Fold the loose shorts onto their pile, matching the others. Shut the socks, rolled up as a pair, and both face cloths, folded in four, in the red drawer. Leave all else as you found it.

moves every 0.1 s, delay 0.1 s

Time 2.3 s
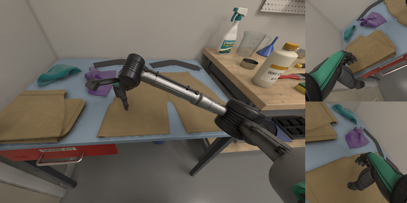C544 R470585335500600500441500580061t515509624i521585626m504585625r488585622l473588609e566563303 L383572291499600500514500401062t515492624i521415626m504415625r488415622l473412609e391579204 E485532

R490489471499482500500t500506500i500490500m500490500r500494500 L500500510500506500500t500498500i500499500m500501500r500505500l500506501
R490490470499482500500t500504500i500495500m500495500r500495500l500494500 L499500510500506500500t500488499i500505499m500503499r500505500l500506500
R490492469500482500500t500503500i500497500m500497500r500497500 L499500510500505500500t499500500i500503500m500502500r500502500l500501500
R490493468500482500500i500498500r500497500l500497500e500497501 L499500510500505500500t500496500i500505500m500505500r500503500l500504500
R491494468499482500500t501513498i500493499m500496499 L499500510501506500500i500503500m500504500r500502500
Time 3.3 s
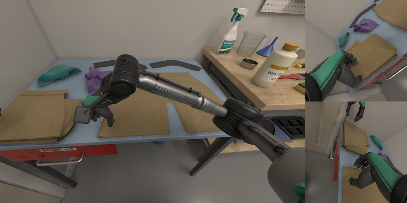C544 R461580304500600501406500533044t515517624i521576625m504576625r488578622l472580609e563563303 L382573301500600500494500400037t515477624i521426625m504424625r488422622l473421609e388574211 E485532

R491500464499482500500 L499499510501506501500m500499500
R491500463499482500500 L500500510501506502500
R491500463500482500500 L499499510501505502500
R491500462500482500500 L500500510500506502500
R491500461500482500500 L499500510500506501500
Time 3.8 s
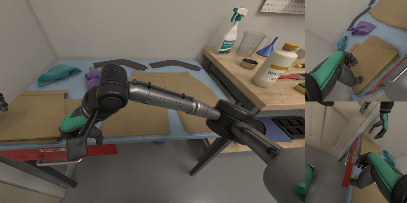C544 R457580286500600501400500502045t515517624i521577625m504577625r488578622l472580609e557565303 L381573307497600501484500401045t515483625i521423625m504423625r488422622l473421609e386573215 E485532

R491501461499482500500 L500500510501506501500
R491501460499482500500 L499500510501506502500
R491502459499482500500 L500500510501506502500
R491501458500482501500 L499499510501506502500
R492502458500482501500 L500500510501506501500
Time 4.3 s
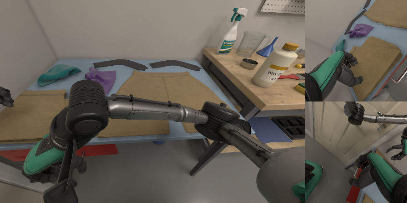C544 R453581266500600500404500471045t515517624i521577625m504577625r488578622l472580609e547566302 L381573312494600502474500403045t515483625i521423625m504423625r488422622l473421609e386571220 E485532

R492502457500482500500 L500500510500506501500
R492504457499482500500 L500500510500506502500
R492504459500483500500 L500500510501506502500
R495503473500489500500
R498500489 L500500502
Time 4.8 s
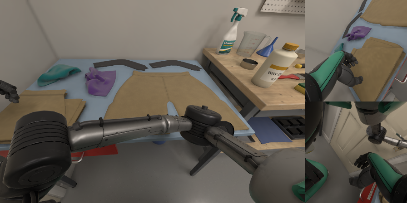C544 R449582246500600501416501445045t515517624i521577625m504577625r488578622l472580609e535567299 L381573317492600503465500406045t515483625i521423625m504423625r488422622l473421609e386570224 E485532

R500499499
L500499500
hold
B501500497
B504501490
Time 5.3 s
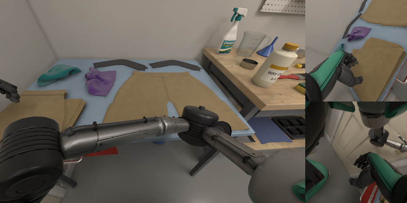C544 R449582246500600501416500445045t515517624i521577625m504577625r488578622l472580609e535567299 L381573317492600503465500406045t515483625i521423625m504423625r488422622l473421609e386570224 E485532

B509501478
B515501466
R500500502499500500500 B520501455
B524502444
R500500501 B528502435
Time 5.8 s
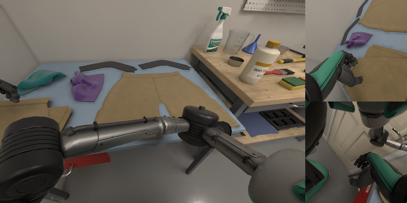C544 R449582246500600500416500445045t515517624i521577625m504577625r488578622l472580609e535567299 L381573317492600503465500406045t515483625i521423625m504423625r488422622l473421609e386570224 E485532

B531502427
B534501422
B535501417
B537501415
B537502414
